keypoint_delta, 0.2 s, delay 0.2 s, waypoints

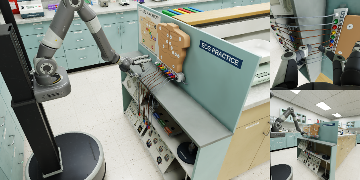R 24 713 1285, 76 61 21, 59 -79 16, 22, tips 0 -24 176, 30 125 157, 0 21 178, -30 123 158. Base. Camera 1580, -1 56 83, 100 2 0

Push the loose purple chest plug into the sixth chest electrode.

R559504489504496501498503499t500500499i500500500m500500500r500501499 B500500500
